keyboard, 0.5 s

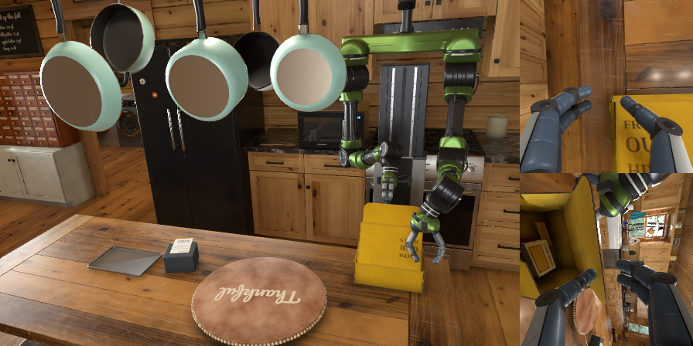R 428 633 1326, -32 28 -90, -10 -96 -26, 28, tips 0 -23 146, 12 22 147, -12 22 146. L 496 751 1113, -3 93 -36, -88 14 45, 40, tips 0 29 146, 12 -28 147, -12 -28 146. Base. Camera 1818, -2 35 94, 100 7 0

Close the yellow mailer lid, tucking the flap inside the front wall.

R> a5 f16 s13 x17 thumb 0 7 0 index 0 -7 0 middle 0 -7 0 L> f1
